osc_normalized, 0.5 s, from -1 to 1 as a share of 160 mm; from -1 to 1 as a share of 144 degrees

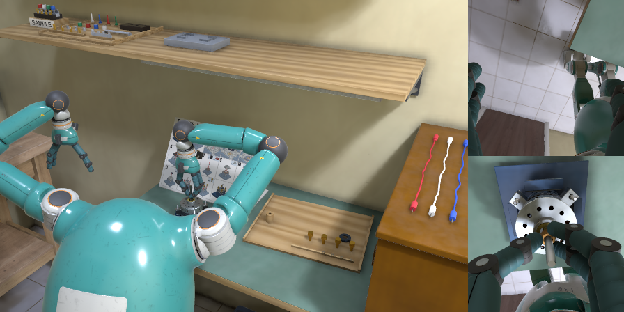R 388 -64 998, -1 -5 -100, -28 -96 5, 5, tips 0 -12 145, 12 9 147, -12 10 147. L 320 341 1095, 0 0 -100, 0 -100 0, 126, tips 0 75 145, 12 -74 147, -12 -74 147. Camera -834 -500 1815, 86 20 -46, 22 -98 0

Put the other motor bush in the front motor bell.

[-0.004, 0.002, -0.046, 0.000, 0.000, 0.000, 0.87, 0.000, -0.055, 0.017, 0.000, 0.047, 0.015, 0.000, 0.038, 0.007, 0.000, 0.000, 0.000, 0.000, 0.000, 0.000, -1.00, 0.000, 0.000, 0.000, 0.000, 0.000, 0.000, 0.000, 0.000, 0.000]
